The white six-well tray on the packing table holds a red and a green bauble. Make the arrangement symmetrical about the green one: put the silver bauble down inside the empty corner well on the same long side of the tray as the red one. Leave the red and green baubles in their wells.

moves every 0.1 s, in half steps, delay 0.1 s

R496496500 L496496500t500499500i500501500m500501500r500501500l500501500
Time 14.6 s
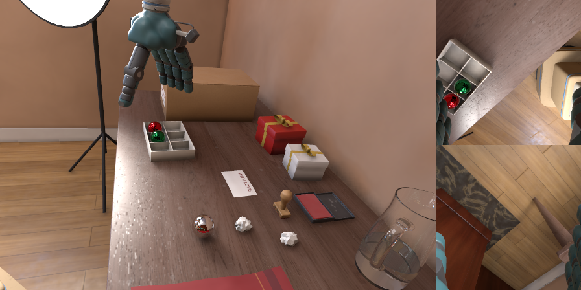C530 R432580220499600500549500587156t500404681i543593684m514593684r486593684l457593684e357517254 L467560421500600500451500413157t500597680i543407683m514407683r486407683l457407683e400499472

L501502492500504498500t500494500i500506500m500506500r500506500l500506500
L510510479500512496500t500488500i500512500m500512500r500512500l500512500
L523522464498518496500t500488500i500512500m500512500r500512500l500512500
L538534447498522494500t500490500i500511500m500511500r500511500l500511500
L545544436498524494500t500490499i500511500m500511500r500511500l500511500
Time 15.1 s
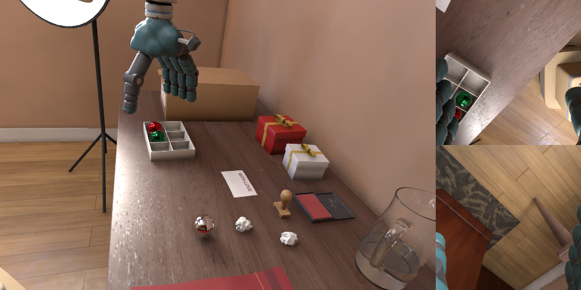C530 R432580220499600500549500587156t500404681i543593684m514593684r486593684l457593684e357517254 L471565415502600499442500418141t500586681i543419684m514419684r486419684l457419684e402507467

L547546430497524492500t500490499i500511500m500511500r500511500l500511500
L548546428497524492500t500490500i500511500m500511500r500511500l500511500
L549546430499524492500t500489500i500509500m500509500r500509500l500509500
L549548430499524490500t500495500i500504500m500504500r500504500l500504500
L549548430497526490500t500496500i500503500m500503500r500503500l500503500
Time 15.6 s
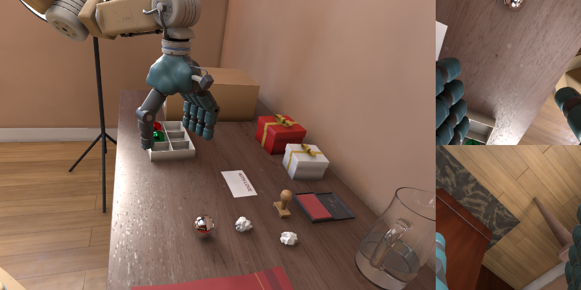C530 R432580219499600500549500587156t500404681i543593684m514593684r486593684l457593684e357517254 L486579396506600495425502434113t500573681i543434684m514434684r486434684l457434684e409527442

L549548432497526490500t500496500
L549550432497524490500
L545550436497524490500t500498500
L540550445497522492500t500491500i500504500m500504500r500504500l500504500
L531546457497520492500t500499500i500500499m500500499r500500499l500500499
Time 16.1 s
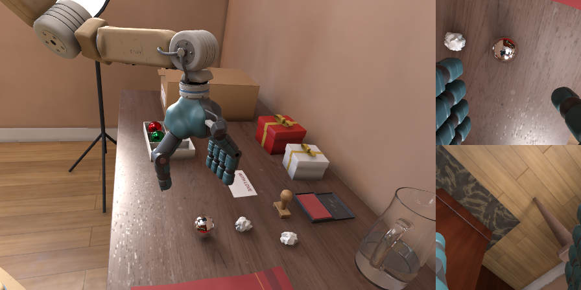C530 R432580219499600500549500587156t500404681i543593684m514593684r486593684l457593684e357517254 L500594377510599491411505455108t500569681i543435684m514435684r486435684l457435684e415531419

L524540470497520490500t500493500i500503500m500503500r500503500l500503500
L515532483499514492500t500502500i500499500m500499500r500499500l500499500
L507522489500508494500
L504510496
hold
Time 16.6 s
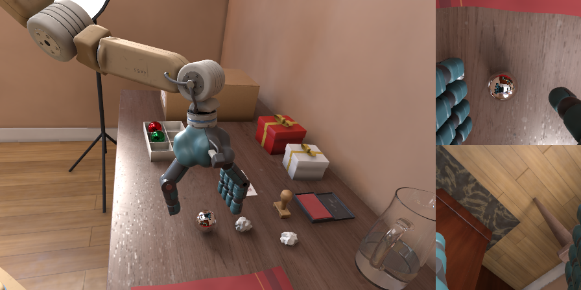C530 R432580220499600500549500587156t500404681i543593684m514593684r486593684l457593684e356517254 L505604370512599488406508467104t500566681i543437684m514437684r486437684l457437684e418530408

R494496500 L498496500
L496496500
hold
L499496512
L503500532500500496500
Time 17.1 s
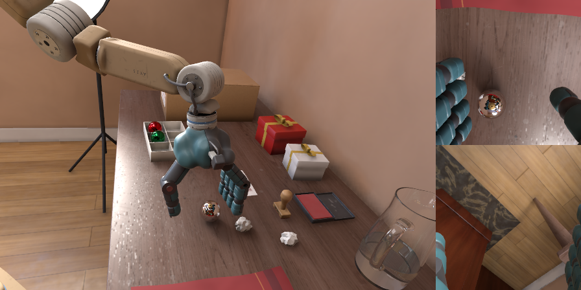C530 R432580220499600500549500587156t500404681i543593684m514593684r486593684l457593684e356517254 L505605370513598488406508467105t500567681i543436684m514436684r486436684l457436684e418530408

L504502550502498494500
L505502558
L506500548502498496500
L503500536502498496500
L499498516502500496500
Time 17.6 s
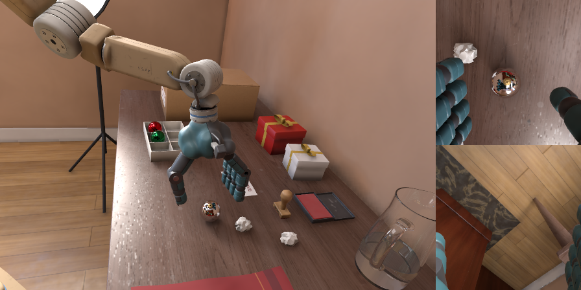C530 R432580220499600500549500587156t500404681i543593684m514593684r486593684l457593684e356517254 L508606383517598489407512466105t500567681i543436684m514436684r486436684l457436684e417530415

hold
L496496500
hold
hold
hold
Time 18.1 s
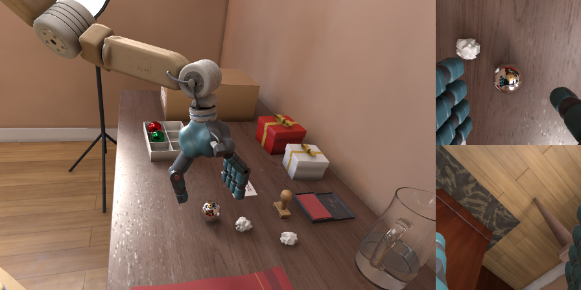C530 R432580219499600500549500587156t500404681i543593684m514593684r486593684l457593684e356517254 L508607385518598490407514466105t500567681i543436684m514436684r486436684l457436684e416531417

L496494500
L494490500
L492490501
hold
hold
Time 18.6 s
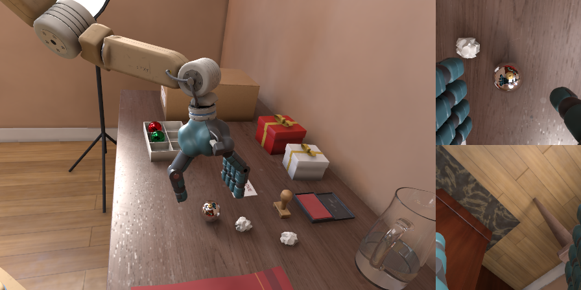C530 R432580220499600500549500587156t500404681i543593684m514593684r486593684l457593684e356517254 L507606385518598490407514466105t500567681i543436684m514436684r486436684l457436684e415531417

hold
L502516496t500496500i500505500m500505500r500505500l500505500
L506536494t500490500i500511500m500511500r500511500l500511500
L506544494t500489500i500512500m500512500r500512500l500512500
L506538494t500489500i500512500m500512500r500512500l500512500
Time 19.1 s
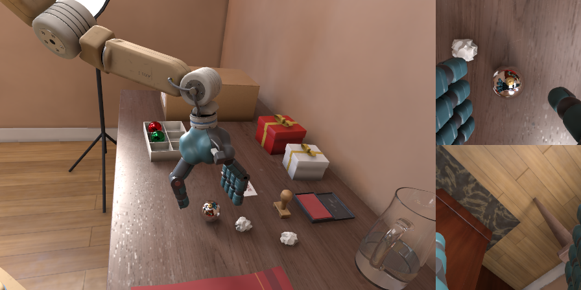C530 R432580220499600500549500587156t500404681i543593684m514593684r486593684l457593684e356517254 L509612384518598490407513466095t500563681i543443684m514443684r486443684l457443684e417530414

L502528496t500489500i500512500m500512500r500512500l500512500
L500516498t500489500i500512500m500512500r500512500l500512500
L498504498t500489500i500512500m500512500r500512500l500512500
L494498498t500488500i500512500m500512500r500512500l500512500
Lt500488500i500511500m500511500r500511500l500511500
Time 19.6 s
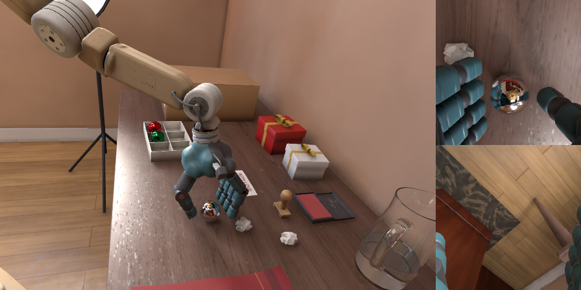C530 R432580220499600500549500587156t500404681i543593684m514593684r486593684l457593684e356517254 L511619383518598490407514466060t500548681i543462684m514462684r486462684l457462684e420528408

Lt500488500i500506500m500506500r500506500l500506500
Lt500498500i500501500m500501500r500501500l500501500
Lt500496498i500502499m500502499r500502499l500502499
Li500503499m500503499r500503499l500503499
Lt500496498i500504499m500504499r500504499l500504499
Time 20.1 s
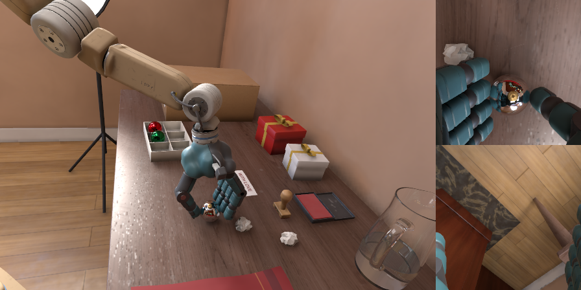C530 R432580220499600500549500587156t500404681i543593684m514593684r486593684l457593684e356517254 L510619383518598490407514466047t500540681i543468683m514468683r486468683l457468683e420528408

hold
Lt500496500
Lr500502500
hold
L494492500
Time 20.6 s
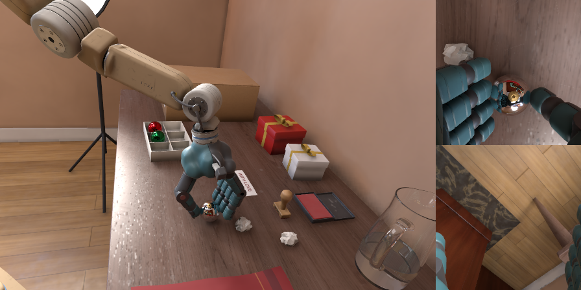C530 R432580220499600500549500587156t500404681i543593684m514593684r486593684l457593684e356517254 L510619383518598490407514466046t500541680i543469683m514469683r486469683l457469683e420528408

hold
hold
hold
L487476507
L478460520
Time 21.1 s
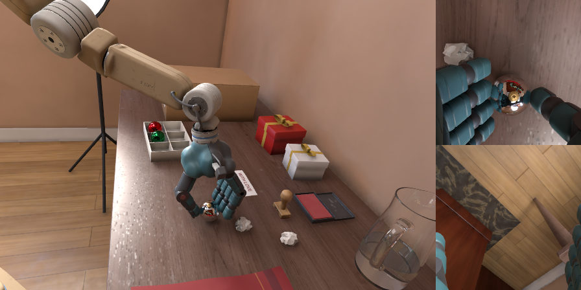C530 R432580220499600500549500587156t500404681i543593684m514593684r486593684l457593684e356517254 L510618383518598490407514466046t500541680i543469683m514469683r486469683l457469683e420528408

L463454545498500504500
L453454568498500506500
L446464583501500508500
L443474589501500508500
L443480593499500508500
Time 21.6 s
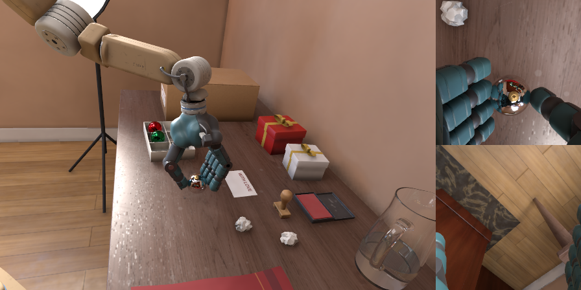C530 R432580220499600500549500587156t500404681i543593684m514593684r486593684l457593684e356517254 L498608402514599490406510466046t500541680i543469683m514469683r486469683l457469683e408532432

L441484595499500508500
L441484593501500510500
L441484593501500510500
L443484593501500508500
L443484593501500508500
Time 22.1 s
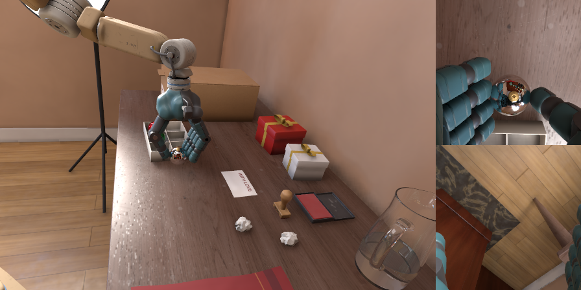C530 R432580220499600500549500587156t500404681i543593684m514593684r486593684l457593684e357517254 L484605425508599490406504466046t500541680i543469683m514469683r486469683l457469683e399527451

L447486587501500508500
L450488580501500508500
L457492566500500506500
L466496553500502506500
L475500536
